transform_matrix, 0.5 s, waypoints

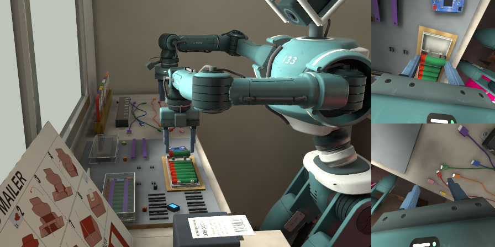R 403 -402 132, 0 0 -100, 67 -74 0, 70. L 403 -38 65, 0 0 -100, -100 0 0, 62. Base. Camera 517 1170 485, -10 -96 -27, -99 11 0
right matrix: 0.740 0.672 -0.004 0.403 0.672 -0.740 0.003 -0.402 0.000 -0.005 -1.000 0.132; gripper: 0.070
left matrix: -0.001 -1.000 0.002 0.403 -1.000 0.001 0.003 -0.038 -0.003 -0.002 -1.000 0.065; gripper: 0.062
base: 0.000 0.000 0.000

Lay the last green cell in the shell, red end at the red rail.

right matrix: 0.740 0.672 -0.004 0.403 0.672 -0.740 0.003 -0.401 0.000 -0.005 -1.000 0.133
left matrix: 0.011 -1.000 0.005 0.403 -1.000 -0.011 0.004 -0.037 -0.003 -0.005 -1.000 0.057; gripper: 0.052
